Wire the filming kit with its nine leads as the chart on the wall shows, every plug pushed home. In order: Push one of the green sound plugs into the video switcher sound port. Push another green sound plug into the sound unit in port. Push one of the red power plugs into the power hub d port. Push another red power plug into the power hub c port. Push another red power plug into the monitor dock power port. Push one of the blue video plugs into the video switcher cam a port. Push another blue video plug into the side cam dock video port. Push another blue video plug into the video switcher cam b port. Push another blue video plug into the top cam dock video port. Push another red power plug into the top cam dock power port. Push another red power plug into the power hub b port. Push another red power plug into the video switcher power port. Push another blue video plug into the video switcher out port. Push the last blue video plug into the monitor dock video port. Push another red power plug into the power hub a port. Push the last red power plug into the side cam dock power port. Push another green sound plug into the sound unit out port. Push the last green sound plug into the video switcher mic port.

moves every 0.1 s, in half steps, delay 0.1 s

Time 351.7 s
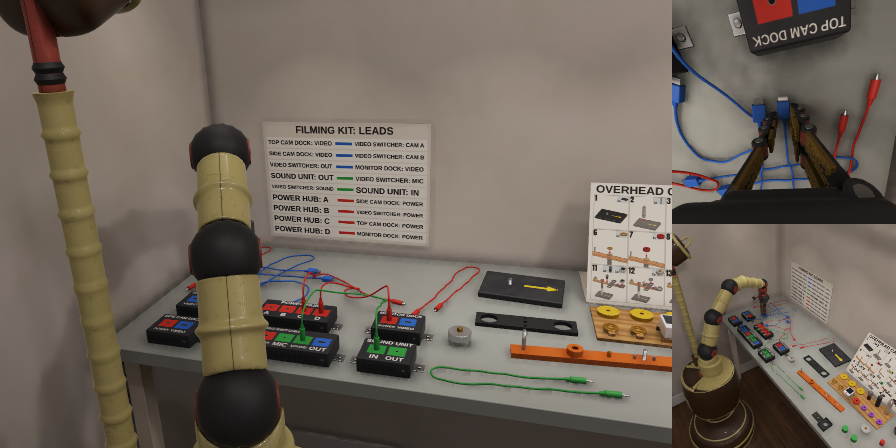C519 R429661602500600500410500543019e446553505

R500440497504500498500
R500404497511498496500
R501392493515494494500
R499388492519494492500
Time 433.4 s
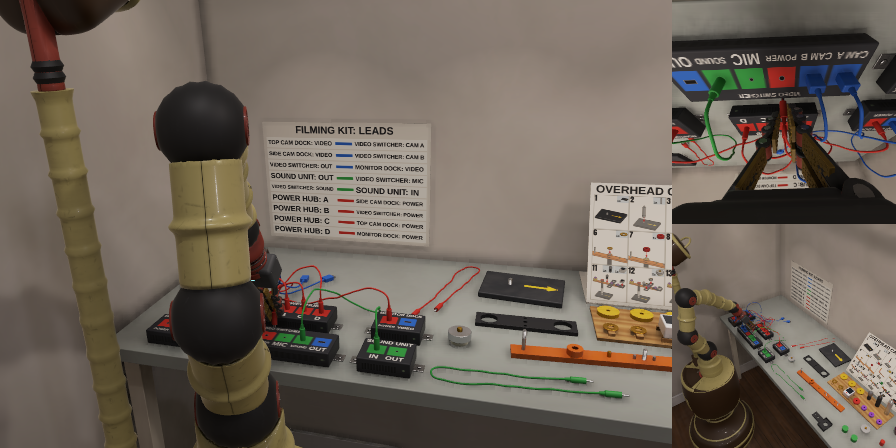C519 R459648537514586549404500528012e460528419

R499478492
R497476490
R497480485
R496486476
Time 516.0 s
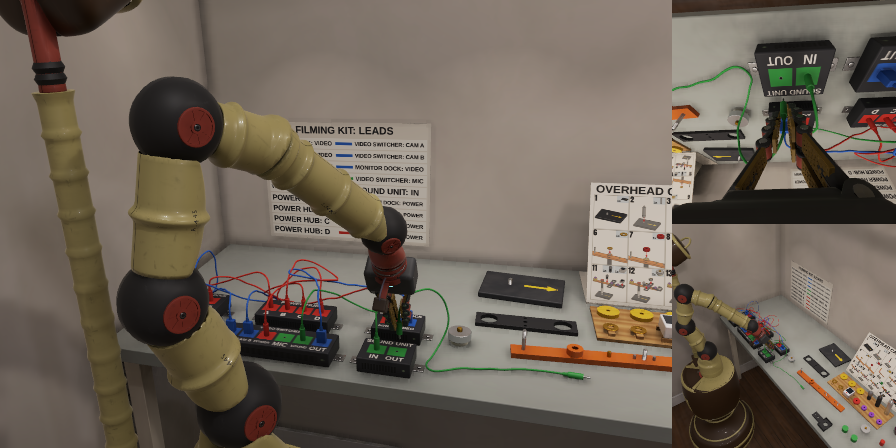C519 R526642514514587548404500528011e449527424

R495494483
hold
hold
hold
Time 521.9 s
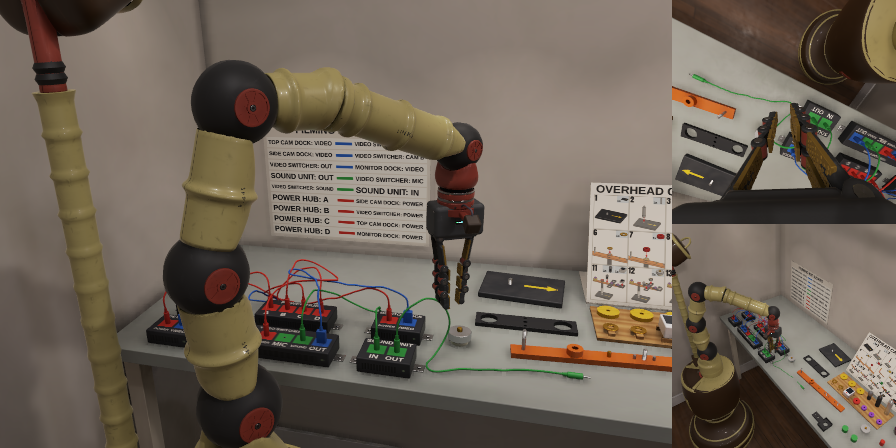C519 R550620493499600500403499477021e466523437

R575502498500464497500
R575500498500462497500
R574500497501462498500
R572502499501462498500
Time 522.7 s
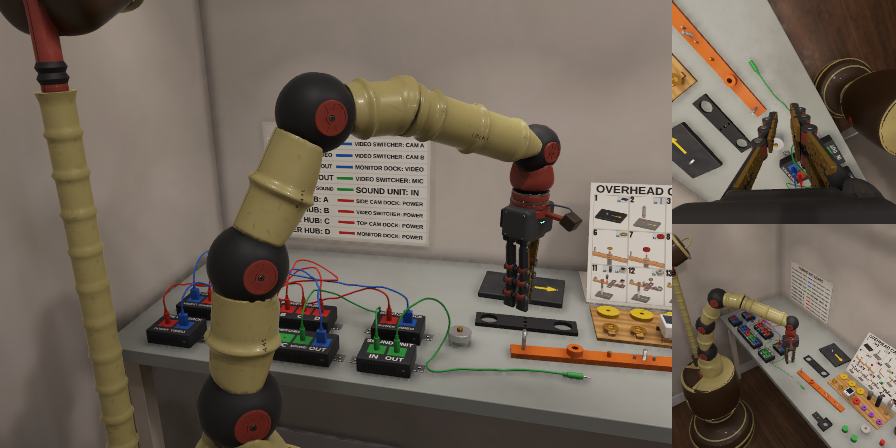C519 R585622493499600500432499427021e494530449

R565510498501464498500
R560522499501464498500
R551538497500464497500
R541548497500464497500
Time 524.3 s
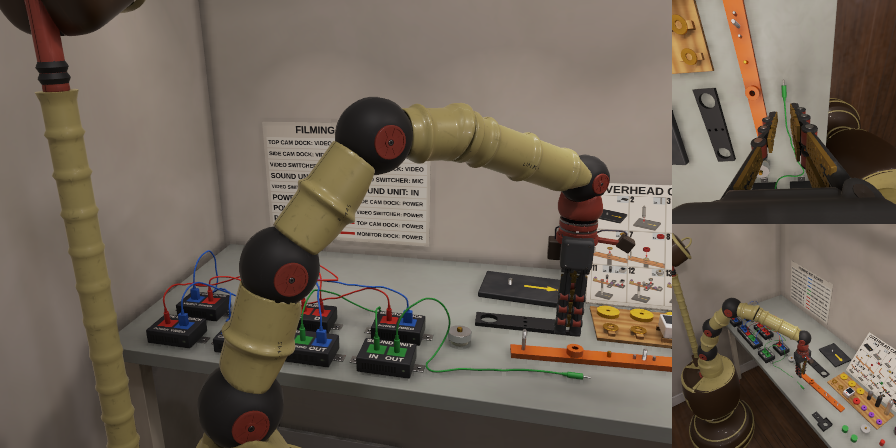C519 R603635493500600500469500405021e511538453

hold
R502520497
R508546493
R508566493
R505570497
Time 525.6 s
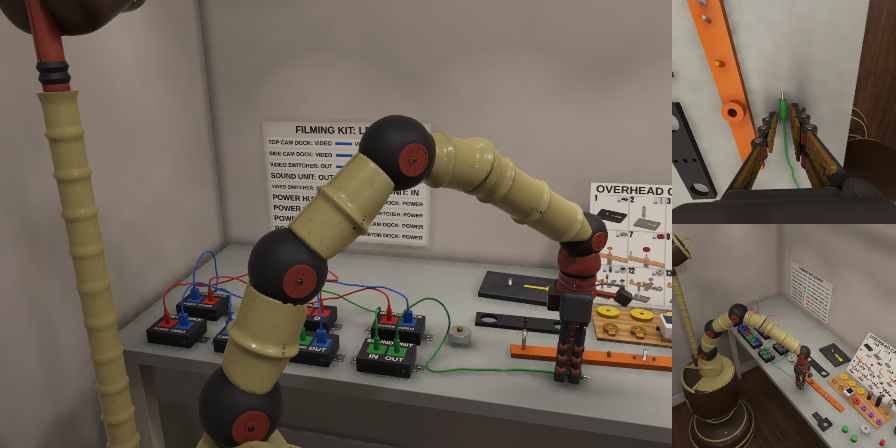C519 R605661492499600500469500405021e519545456

hold
R498502499500500500487
hold
hold
hold
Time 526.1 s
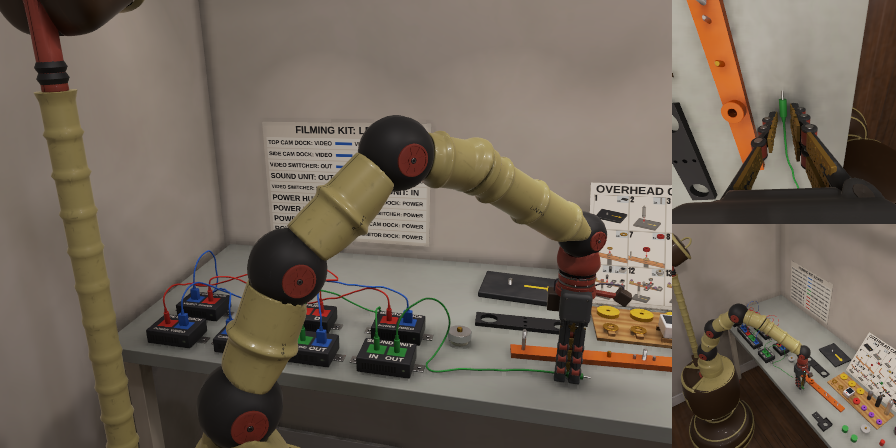C519 R605661492500600500469500405020e519545456

hold
hold
hold
R496500502500500500497
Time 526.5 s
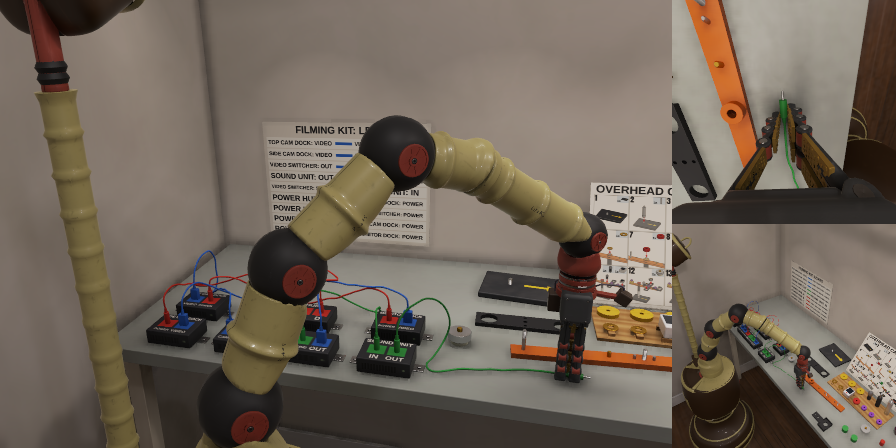C519 R605661492500600500469500405011e519545456

hold
hold
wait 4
R496470499
R494438501503504500500
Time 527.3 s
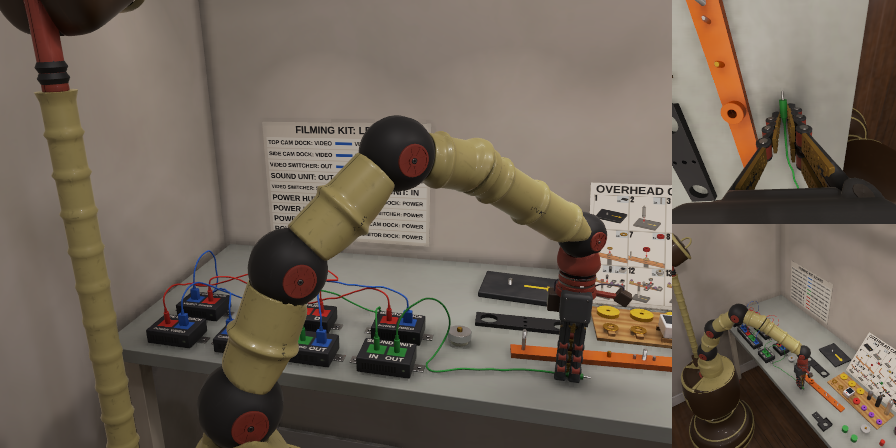C519 R605661492500600500469500405011e519545456

R493408502501512498500
R489398501500520500500
R488394503500522500500
R488394503500524503500
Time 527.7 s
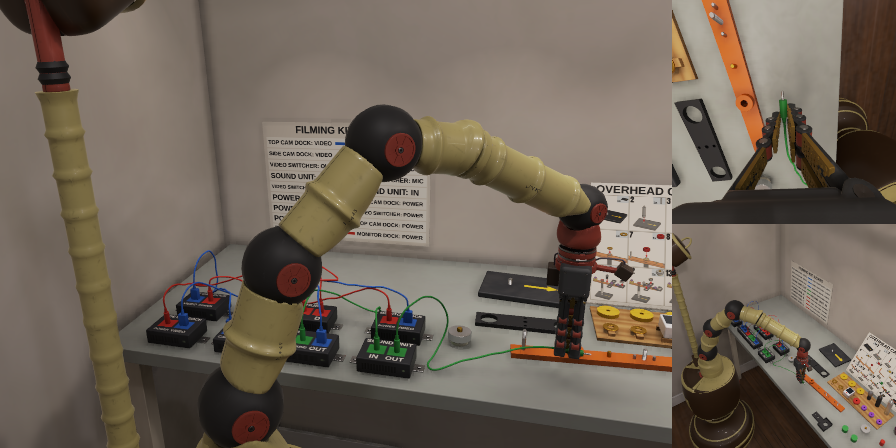C519 R604646492500600500462500408011e513540454

R488394503500526503500
R486398504502526504500
R465412508504526508500
R440430514507528511500
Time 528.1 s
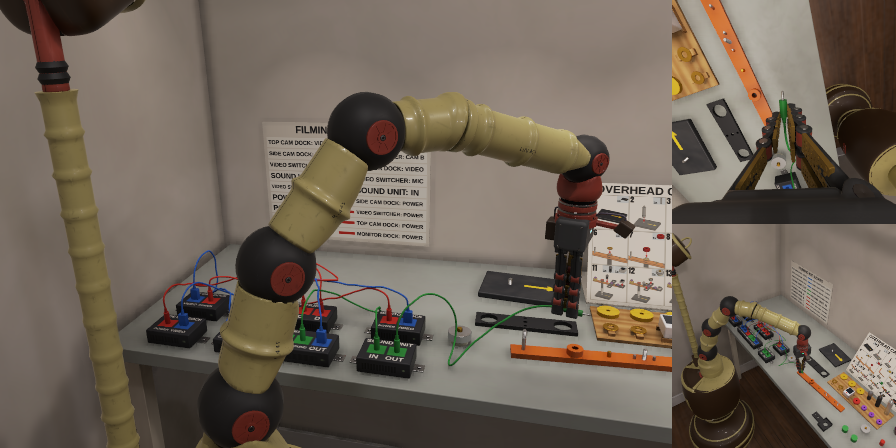C519 R601622493498600502444500417011e506535452

R417458518507528511500
R404478521507528508500
R399492522507526508500
R399496522508526509500
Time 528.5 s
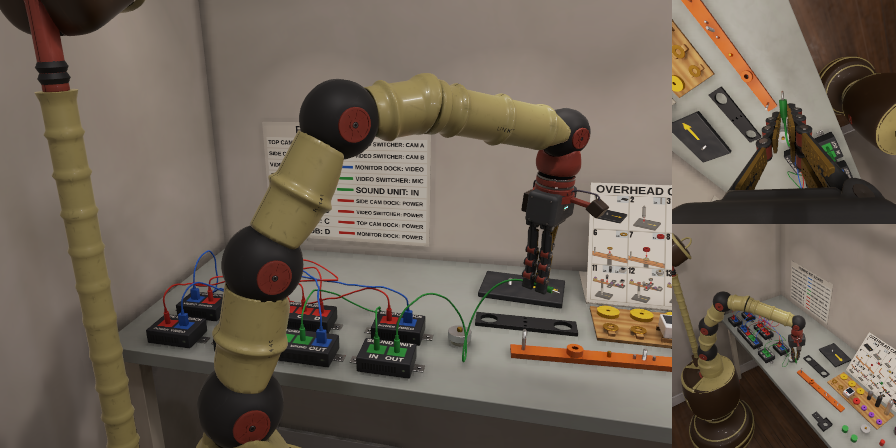C519 R586615497494600507430500429011e497530449

R399498522508526509500
R399496522509526507500
R399496522509524507500
R397496521509524507500
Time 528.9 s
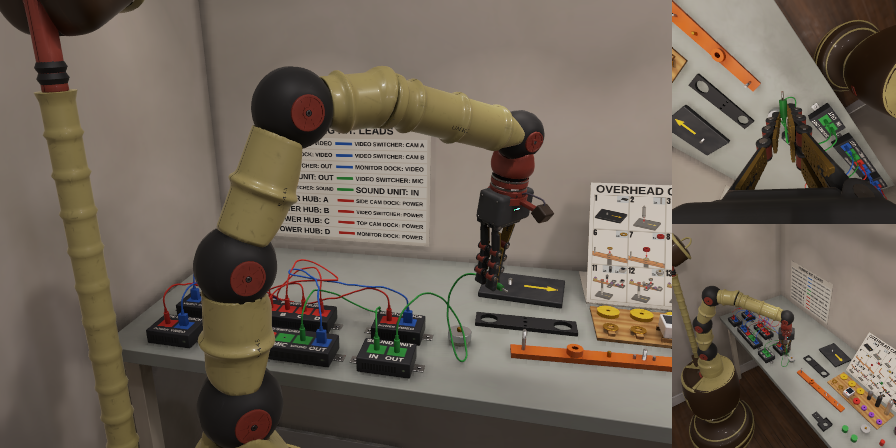C519 R563615502491598515416501445011e478525442

R399496522509524507500
R399496522509526505500
R399496522509526505500
R397496521511524506500
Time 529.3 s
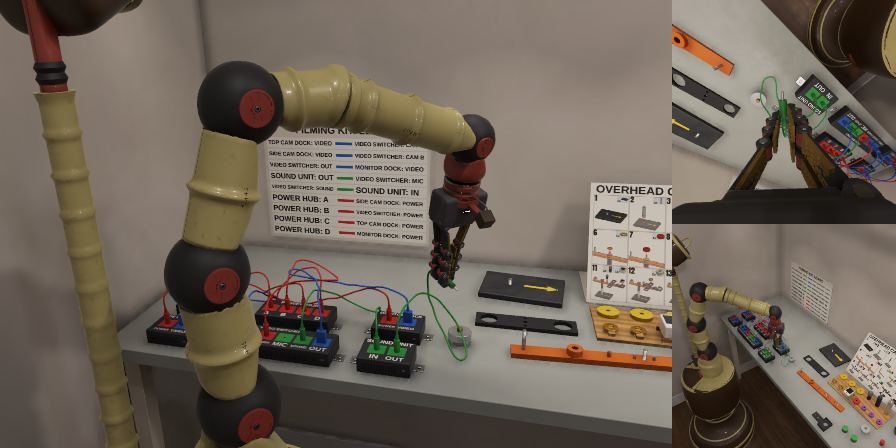C519 R545614506491597522409501459011e466523436

R399496522511524506500
R399496522511524506500
R400496520512524504500
R398498519510524503500
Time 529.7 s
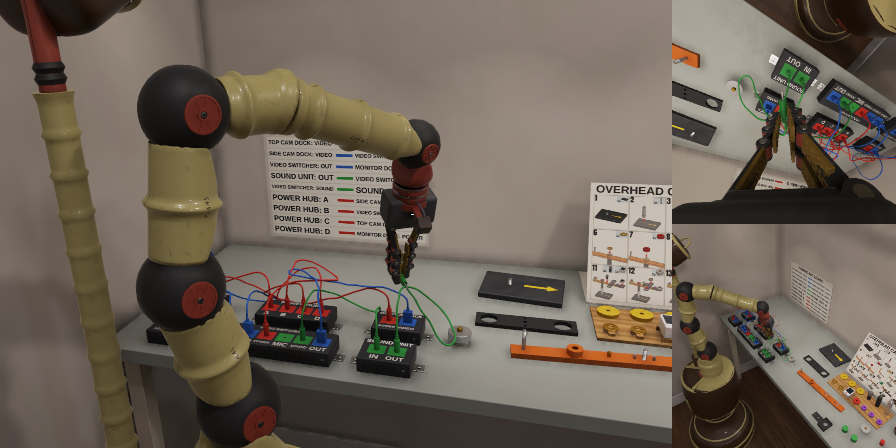C519 R524614511493595530403500476011e451524426

R398498519510526503500
R399496522512526504500
R400498520513524503500
R400504518512524501500
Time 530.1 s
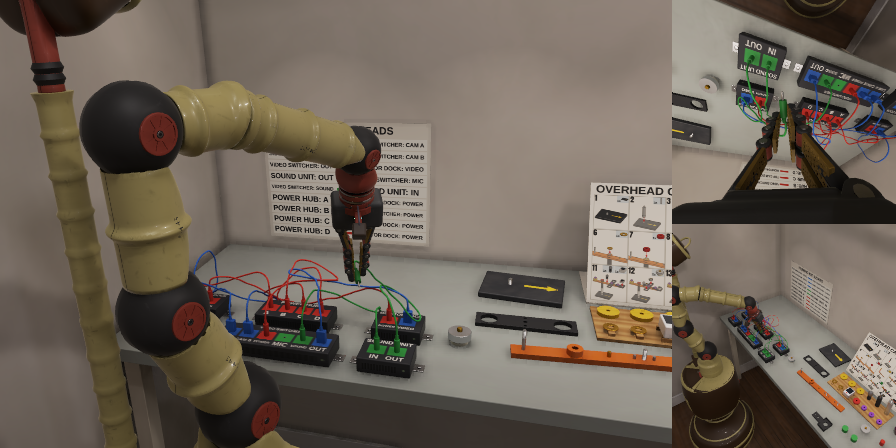C519 R502614516499593538400501495011e441527410

R399514515512524501500
R400522513512524501500
R406532510512522501500
R410542508512520501500e571504472
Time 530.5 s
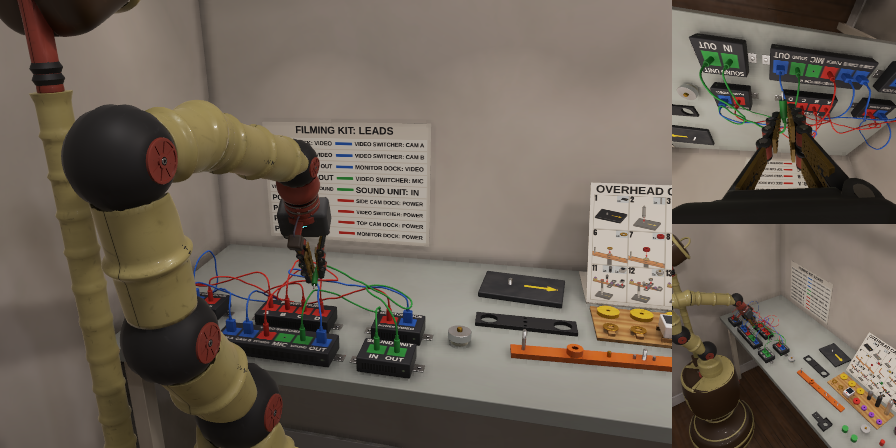C519 R482618520508590544401501514011e446531393

R427560509509516502500e563498504
R449578513506510502500e545496533
R476590524503506502500e515492565
R499588537
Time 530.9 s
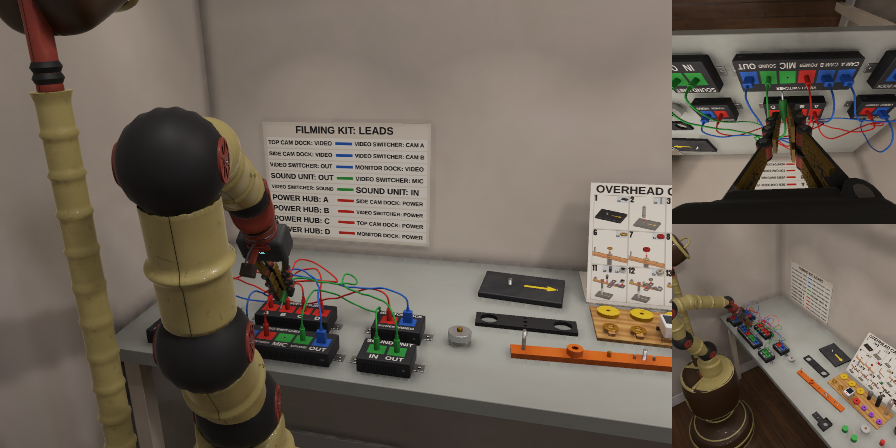C519 R466633523515587548404501528011e460531397

R514572557
R520554572
R521530573502498501500
R520514562
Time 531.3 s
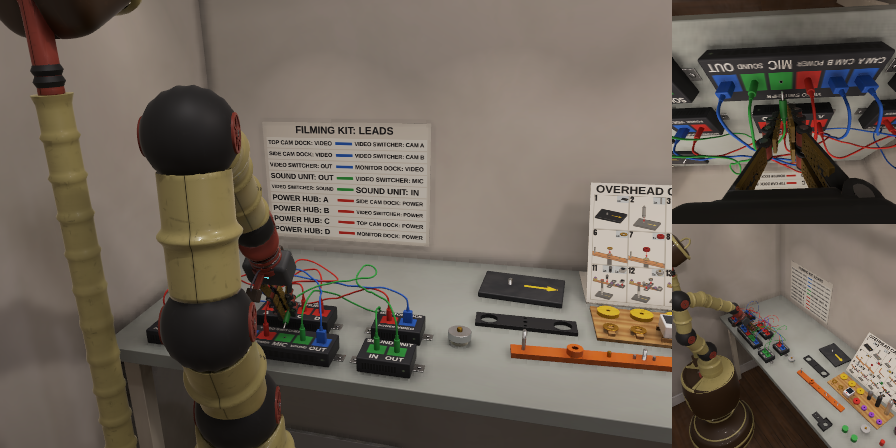C519 R468646534514587547404500528011e458528414

R514516534
R505526507
R499520492
R497506485
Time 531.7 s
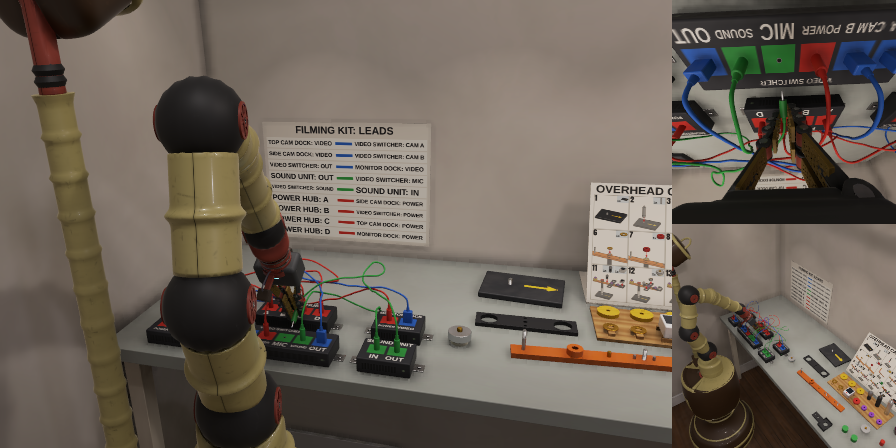C519 R471652542514587548404500528011e458527427

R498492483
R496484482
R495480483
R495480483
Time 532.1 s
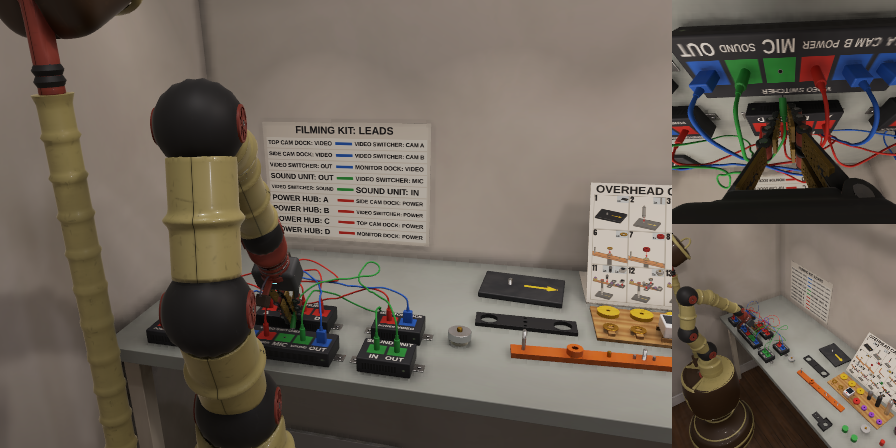C519 R470650539514586548404500528011e458527422

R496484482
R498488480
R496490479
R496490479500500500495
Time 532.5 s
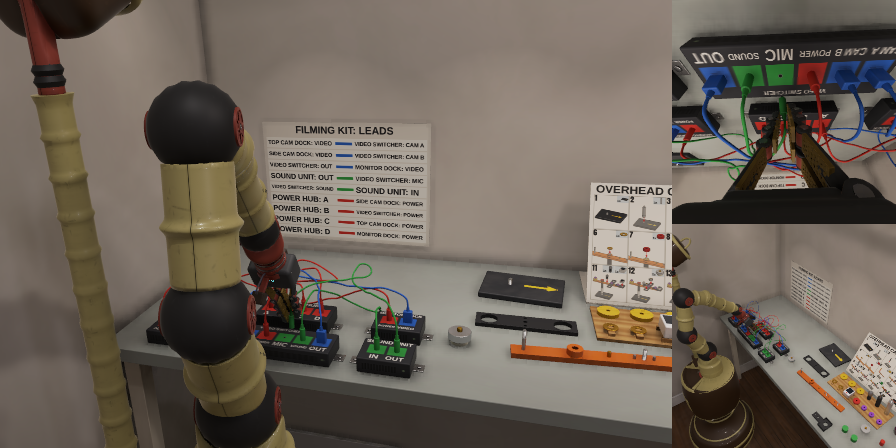C519 R469648535514586548404500528008e458528416

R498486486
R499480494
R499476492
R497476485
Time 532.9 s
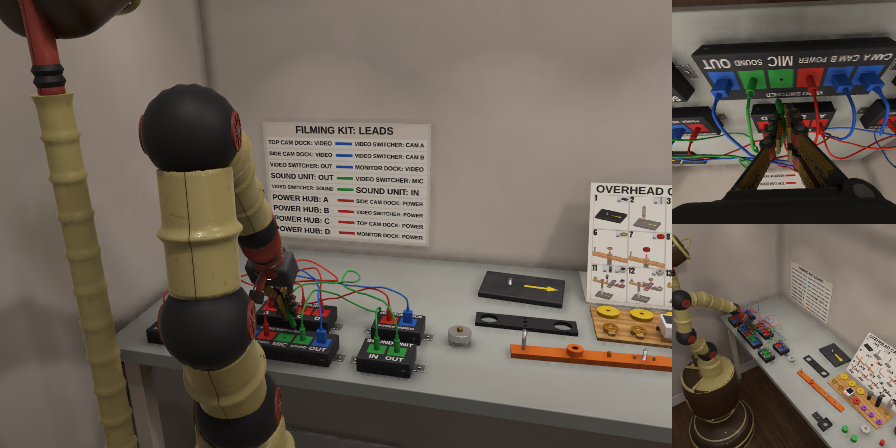C519 R469645533514586548404500528003e458528413

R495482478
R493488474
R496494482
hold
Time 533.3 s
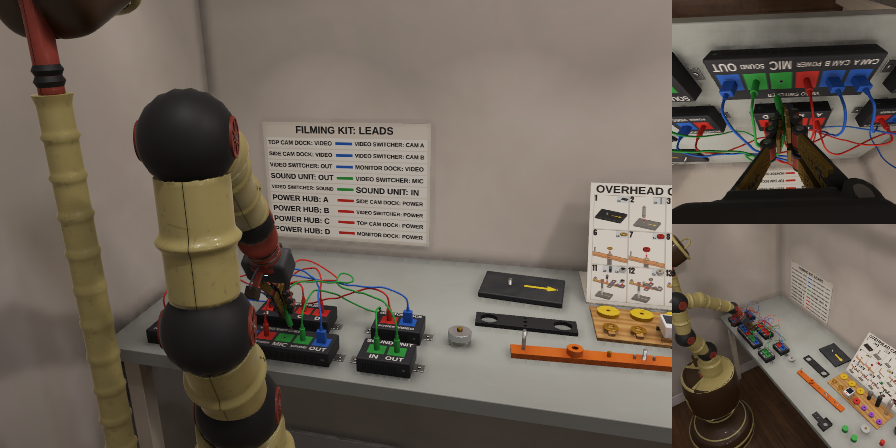C519 R467642529514586548404500528003e459529407

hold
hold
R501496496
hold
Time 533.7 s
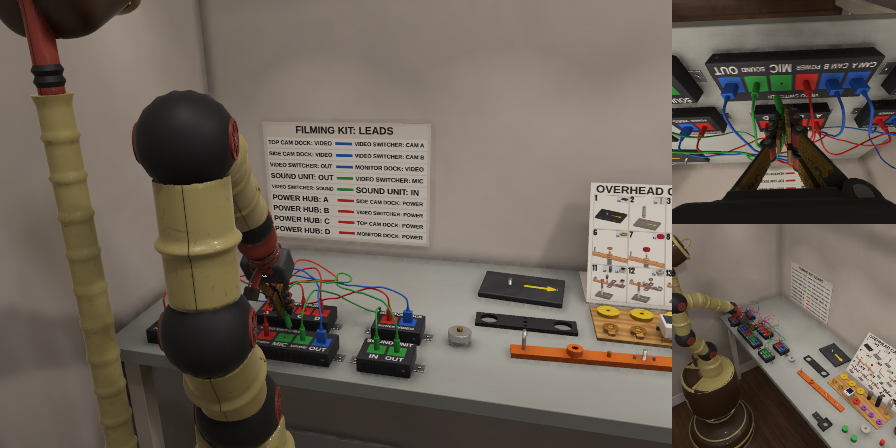C519 R467642529514587548404500528003e459529406

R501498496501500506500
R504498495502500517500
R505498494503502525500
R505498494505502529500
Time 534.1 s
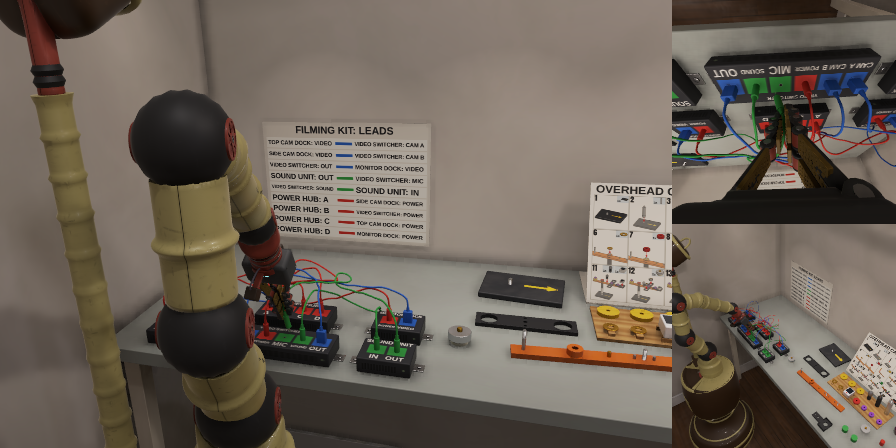C519 R467642528507587549404492528003e456528405

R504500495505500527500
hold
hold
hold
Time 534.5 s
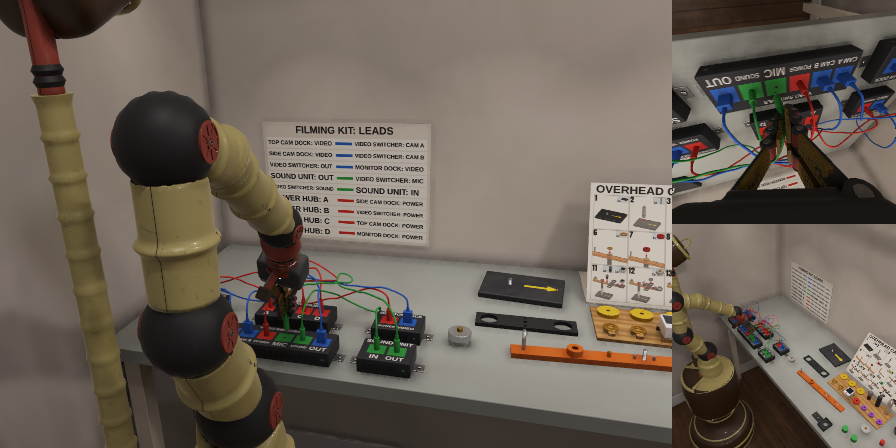C519 R467643528494586551406477527003e453529406

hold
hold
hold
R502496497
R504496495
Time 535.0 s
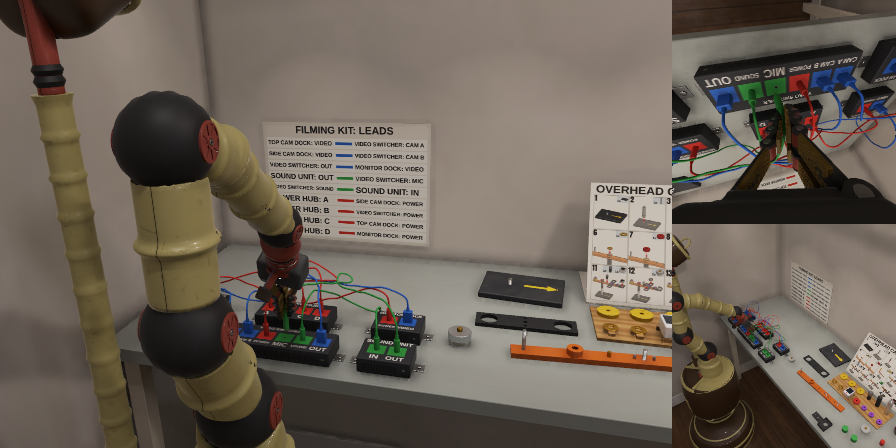C519 R467643528494586551406478527003e453529406

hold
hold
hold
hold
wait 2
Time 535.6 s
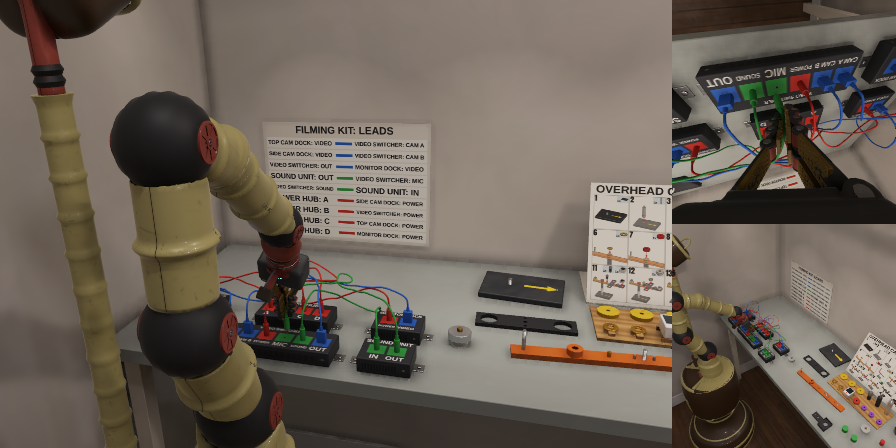C519 R467643528494586551406478527003e453529406

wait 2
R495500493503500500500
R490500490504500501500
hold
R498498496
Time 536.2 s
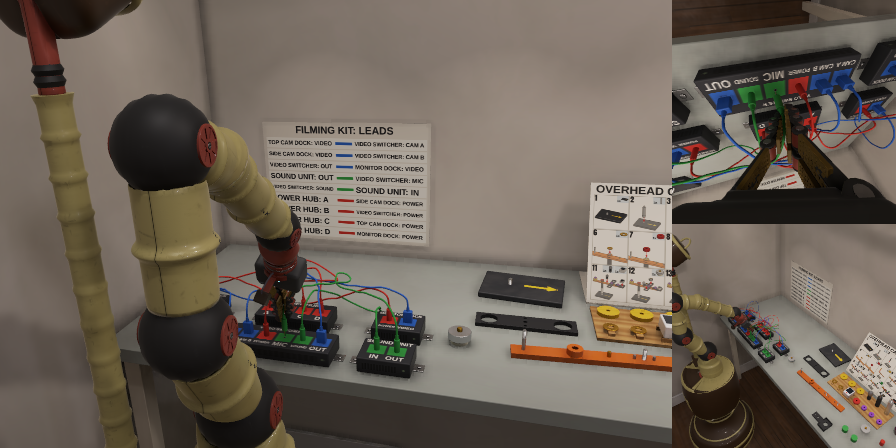C519 R466643526494585552407477527003e452530404

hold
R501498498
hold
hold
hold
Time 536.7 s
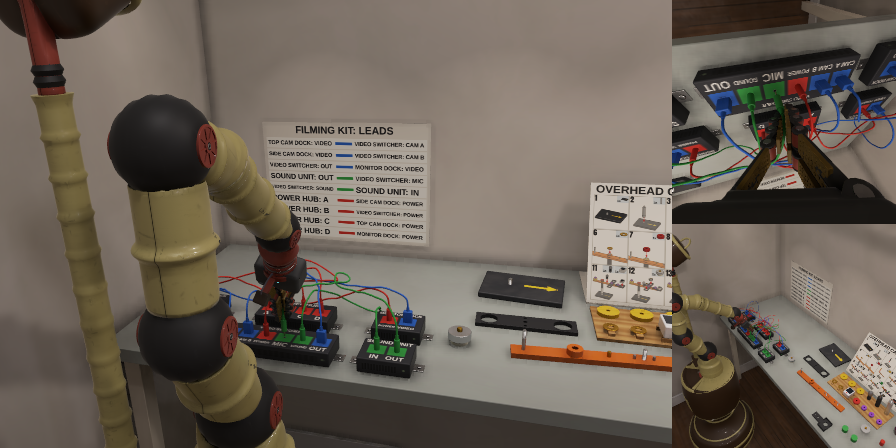C519 R466643527494585552407477527003e452529404

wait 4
R501498496
R501500496502500501500
R500502497
R501504498
R501506498
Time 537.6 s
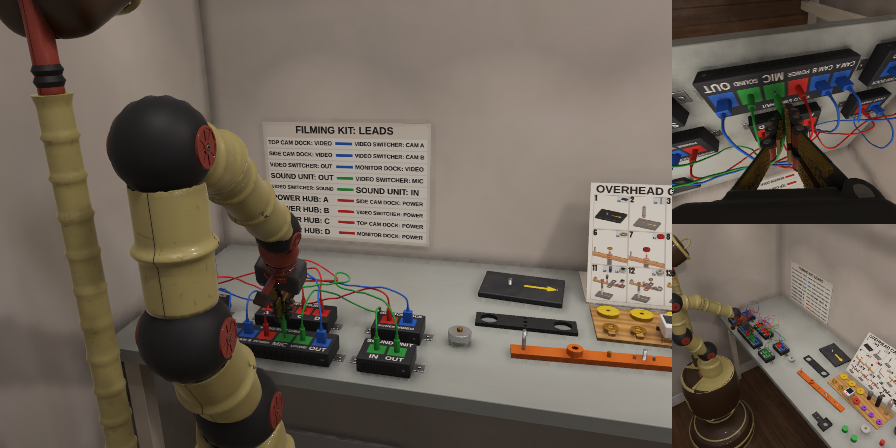C519 R466644526493585553407476527003e452530404

R502508497
R501508496
R501508496
R500506497
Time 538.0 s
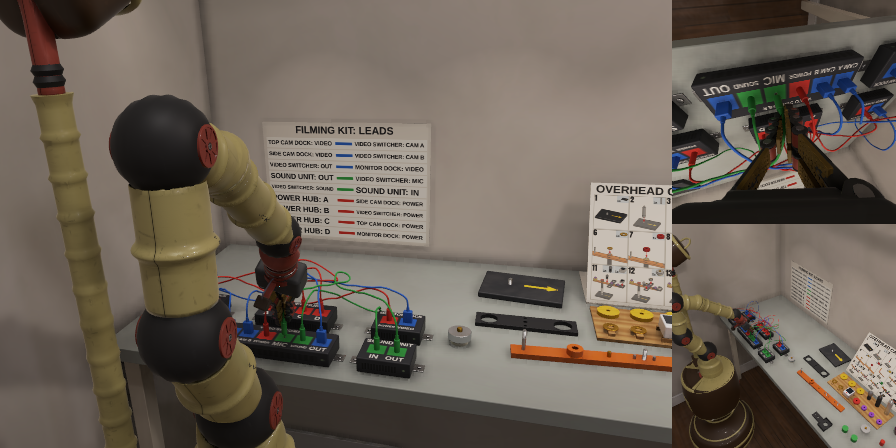C519 R466645526493585553407476527003e452530405

hold
hold
hold
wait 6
R502498497500500500518
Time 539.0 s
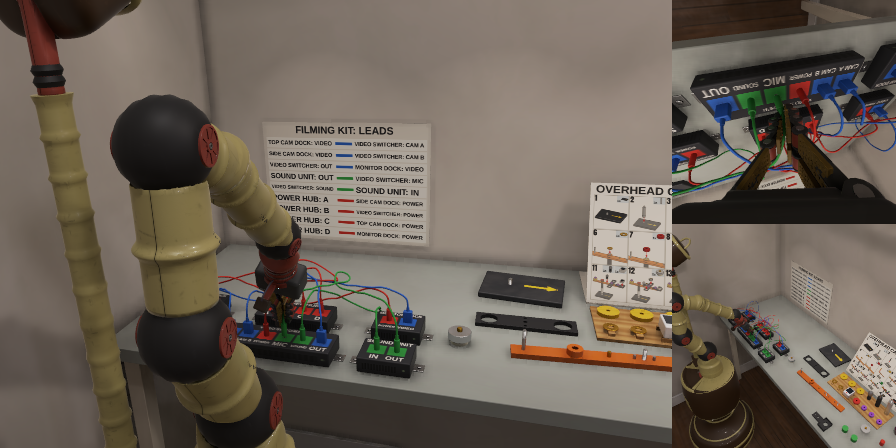C519 R466646526493585553407476527003e453530406

hold
R500498497
R500498497
hold
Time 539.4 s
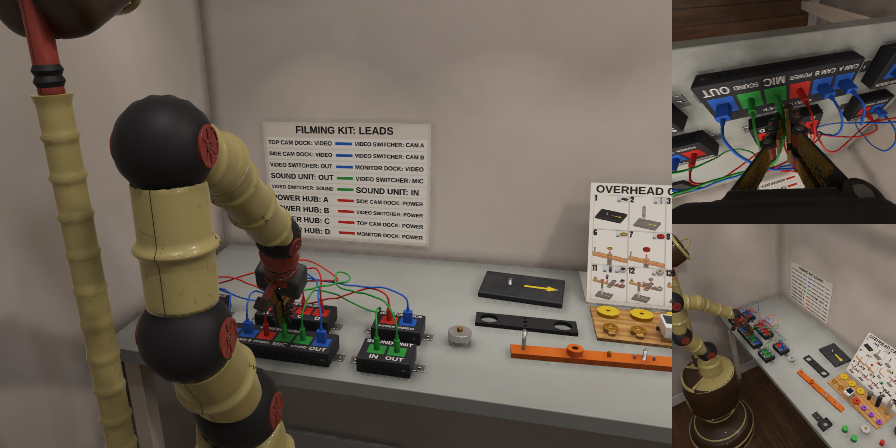C519 R466646526493585553407476527007e453530405

hold
hold
hold
R502496497500500497500
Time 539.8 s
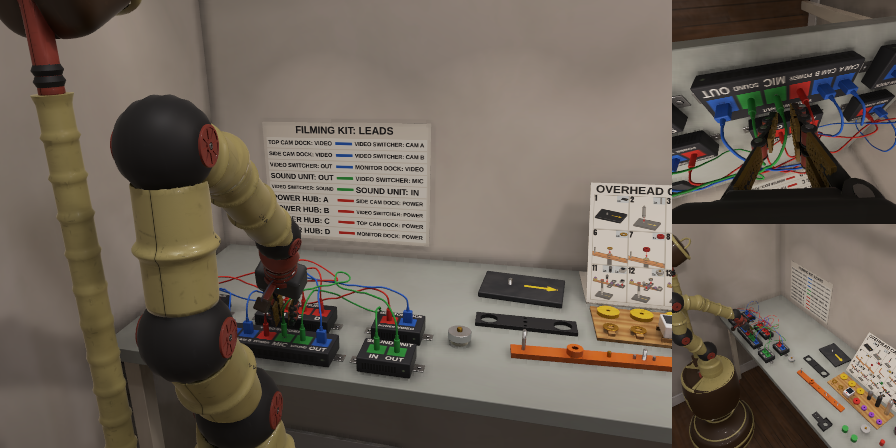C519 R466646526493585553407476527021e453530405

R501494496497500488500
R498492496496500479500
R497492498494500475500
R500492497494500472500
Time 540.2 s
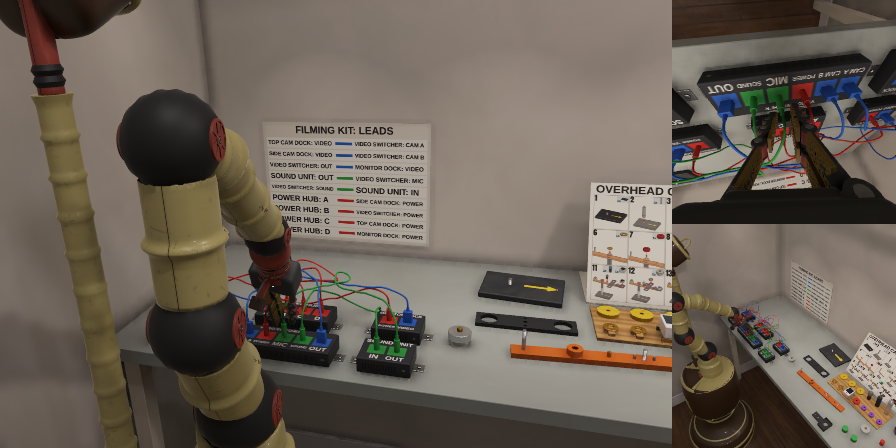C519 R466646526505587550404489528021e456528405

R501492498496500479500
hold
R504496498500500497500
hold
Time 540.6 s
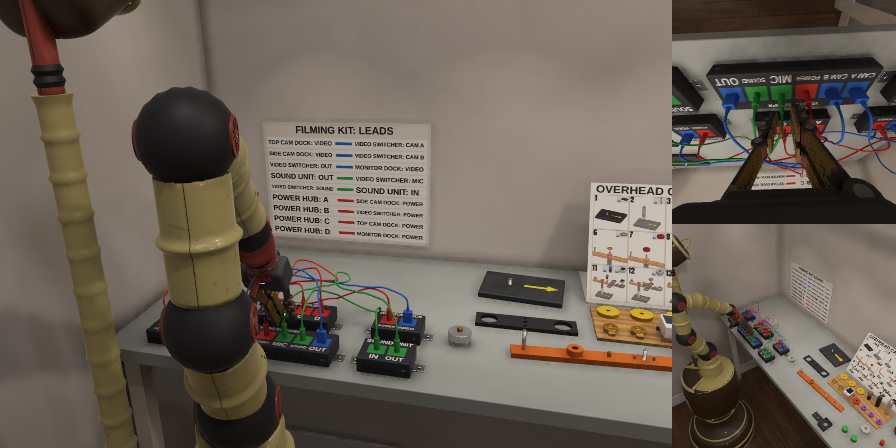C519 R466645526514587548404499528021e459528406

hold
R500496497
hold
hold
hold
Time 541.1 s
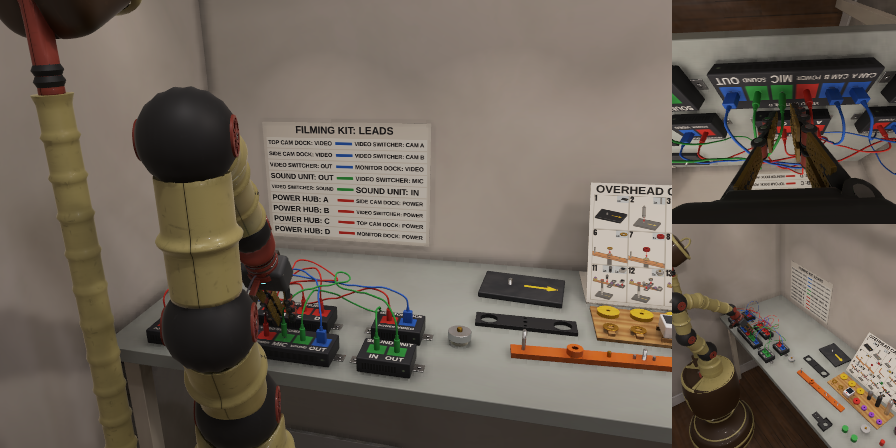C519 R466645526514587548404500528021e459528406

hold
R501498496
R501506486
R499514476
R499512482
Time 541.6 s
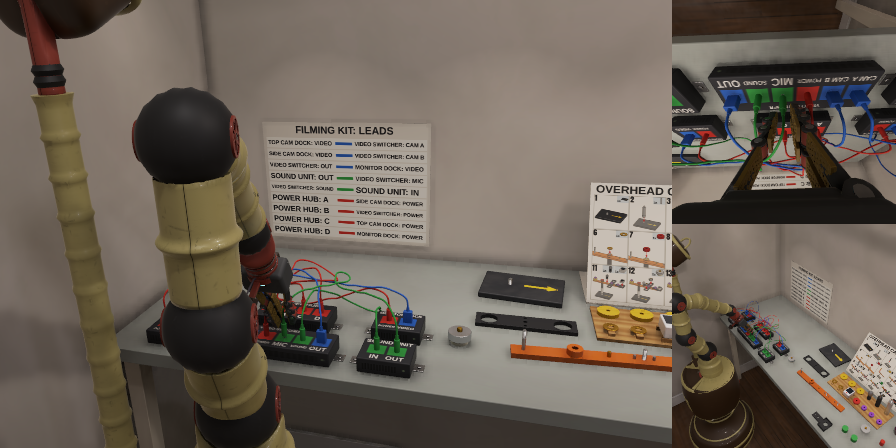C519 R466647524514587548404500528021e459528404

hold
hold
R501496498500500500479
hold
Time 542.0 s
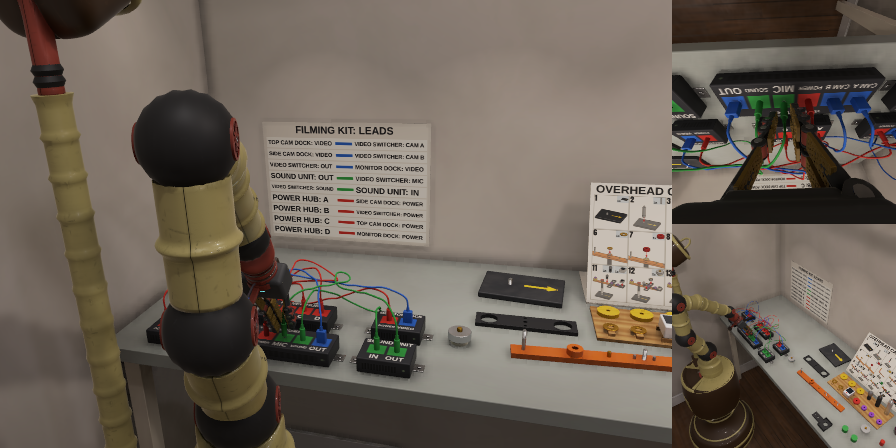C519 R466648523514587548404500528021e459528404

hold
R500498497
hold
hold
hold
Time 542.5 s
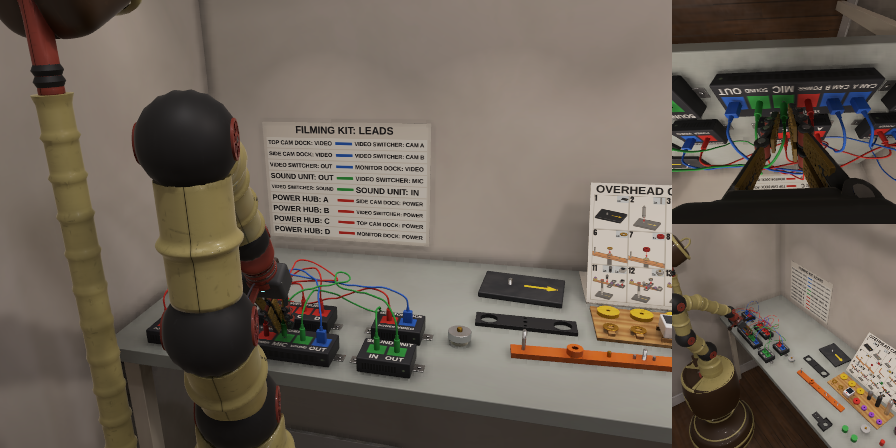C519 R466648523514587548404500528012e459529404

hold
hold
hold
hold
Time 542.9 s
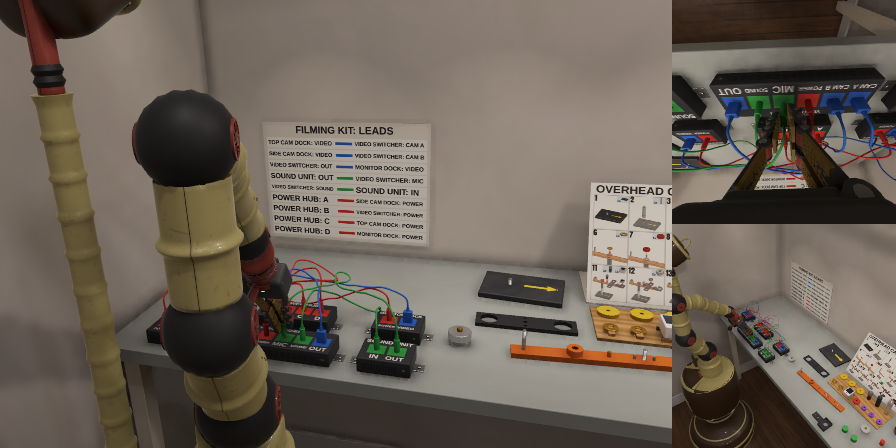C519 R466648523514587548404500528011e459528404

R502502497
R501508496
R501516496
R501520496
R499522494
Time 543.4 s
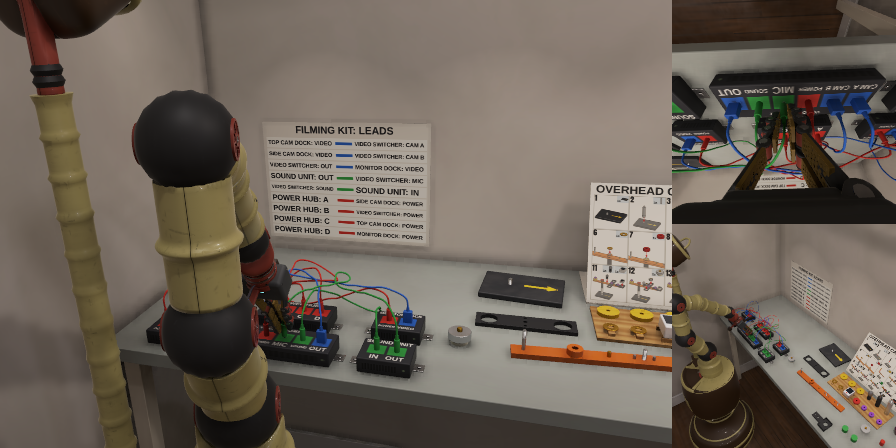C519 R466648523514586549404500528011e459529405

R499520494
R501518493
R499518492
hold
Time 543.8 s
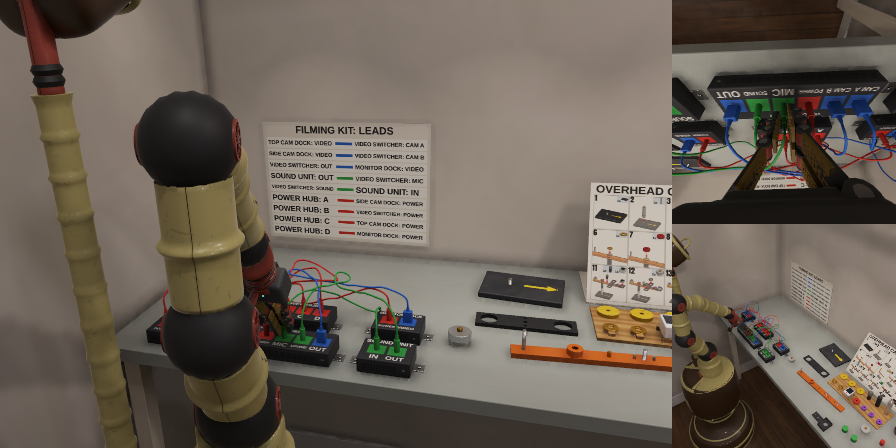C519 R466649523514586550404500528011e459529405

hold
R502508494
R502498497496500502510
hold
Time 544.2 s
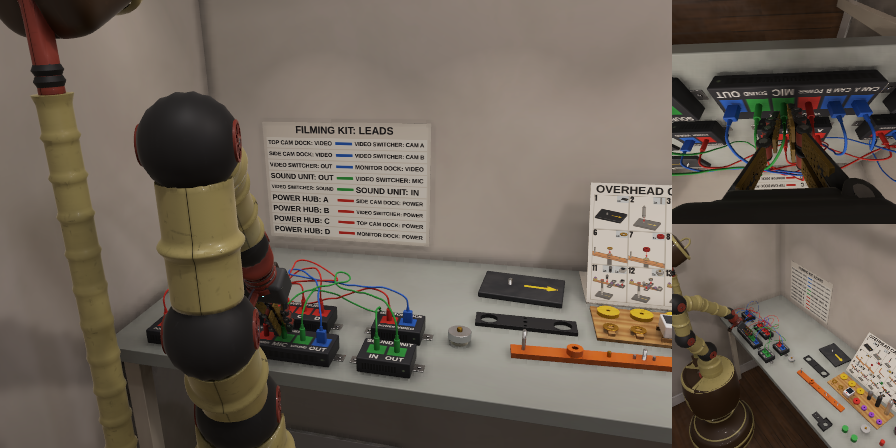C519 R466649523514586549404500528011e459529405

R501496496
hold
R501496498
hold
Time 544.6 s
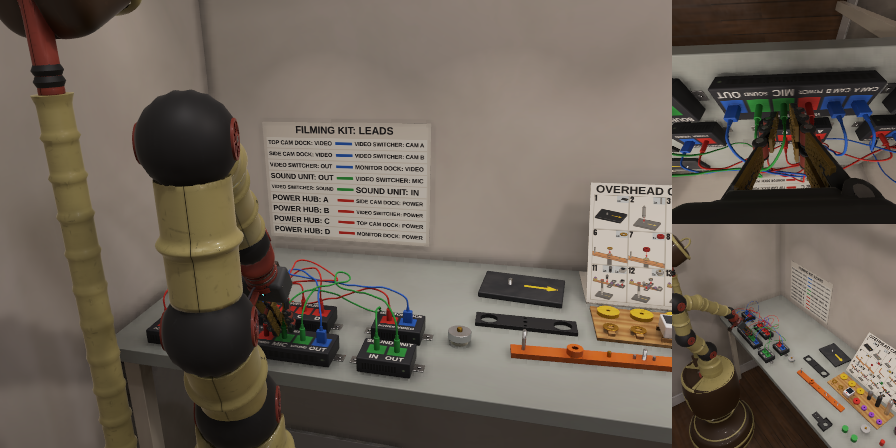C519 R466649523514586548404500528021e459529405

hold
hold
R495484471490500503500e501512470
R489470446481500505500
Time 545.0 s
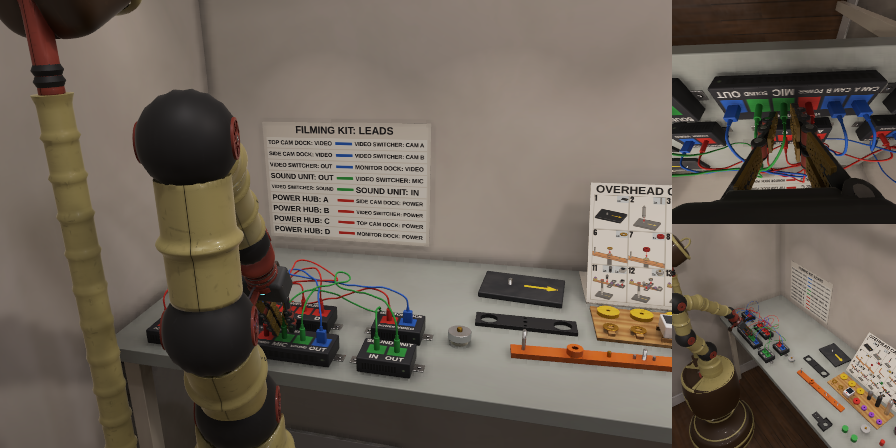C519 R466649523514587548404500528021e459528405

R486446446473500509500
R490426461466500511540
R493416479461500510540
R497412488461500510540
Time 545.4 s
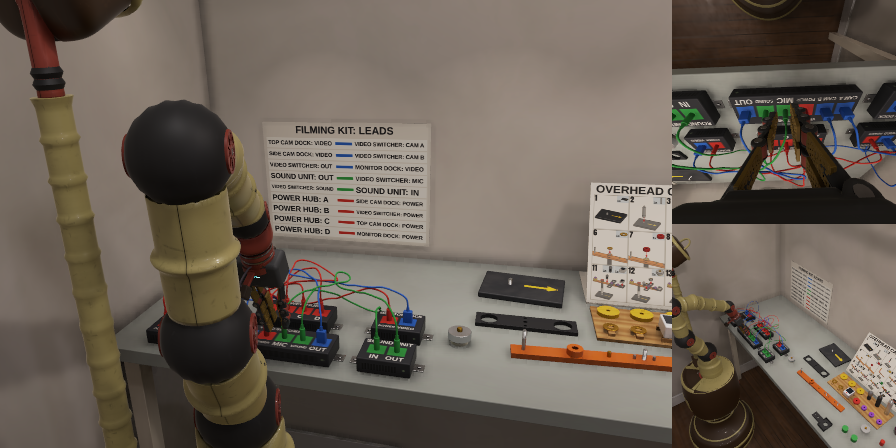C519 R464639513509594532404500528021e459530397

R500406497471500508540
R502404507485502506540
R508426516507502498540
R510454526525500491540
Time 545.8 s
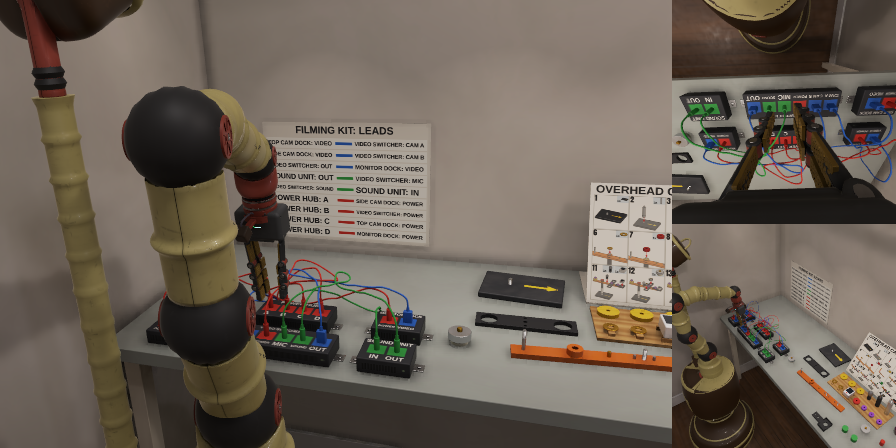C519 R463618513503599514404499528040e457527401

R509472527533500490540
R509476527533500490540
R506484518522500495540
R503492505510500497540
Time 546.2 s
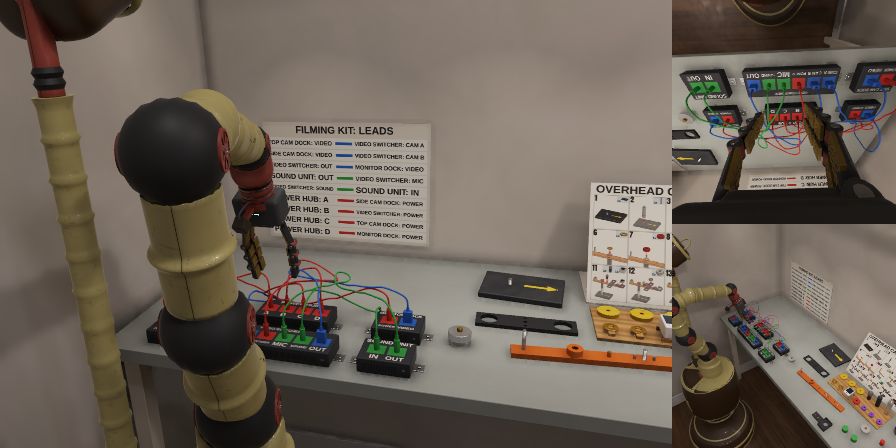C519 R465613519510593534404500528075e458530393

R501498498503500500540
R501498498500500500540
R501496498500500500535
hold
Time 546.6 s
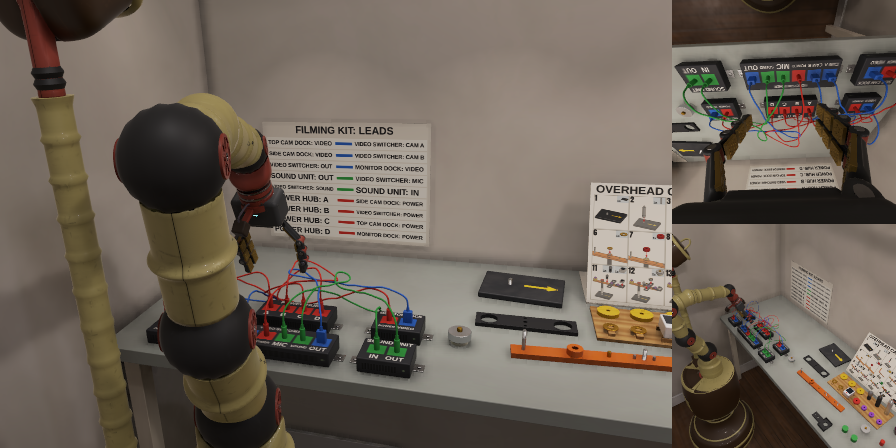C519 R465613520510593536404500528106e458530393

hold
hold
hold
hold
